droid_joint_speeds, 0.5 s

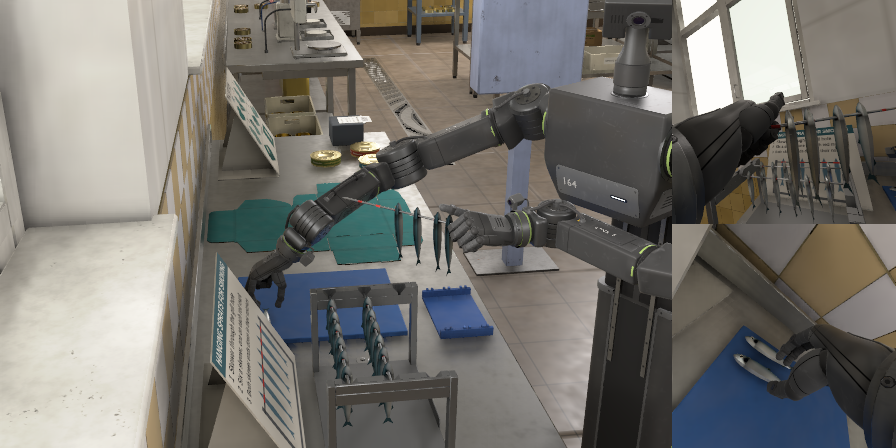R joints 56 44 -62 65 34 -63 63, 649 -397 59, 0 0 -100, 80 -60 0, 29, tips 12 18 105, 20 60 105, 5 60 105, -8 33 55, -18 33 50. L joints 69 36 -88 129 -18 -69 118, 508 -28 286, 60 -60 -54, -73 -13 -67, 0, tips 46 -84 66, 19 -39 47, 4 -37 45, -11 -35 39, -24 -36 41. Torso joints 825. Base. Camera 1448 952 890, -54 -75 -39, -80 59 -2

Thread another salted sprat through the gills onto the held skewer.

[-0.05, -0.04, -0.01, -0.13, 0.02, 0.19, -0.13, 0.73, 0.000, 0.008, 0.000, 0.000, -0.005, 0.000, 0.000, -0.001, 0.000, 0.000, 0.002, 0.002, 0.002, 0.000, 0.000, 0.00, 0.00, 0.00, 0.00, 0.00, 0.00, 0.00, 1.00, 0.000, 0.000, 0.000, 0.000, 0.000, 0.000, 0.000, 0.000, 0.000, 0.000, 0.000, 0.000, 0.000, 0.000, 0.000, 0.000, 0.000, 0.000, 0.000]
